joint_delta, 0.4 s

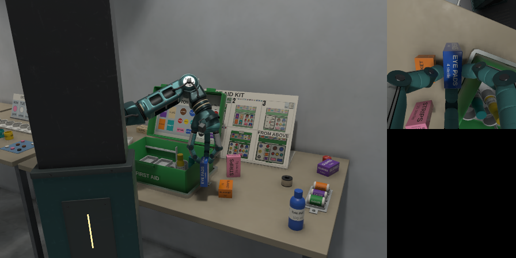R joints 75 2 110 -40 -91 -130, 80 -330 945, -13 4 -99, 70 71 -6, 24, tips 0 -19 152, 19 11 152, -17 10 152. Torso joints 811. Base. Camera -899 -193 1391, 94 -10 -33, -11 -99 -3

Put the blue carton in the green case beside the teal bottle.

R508498504505504494485t500508497i490494495m509495496 B451500501
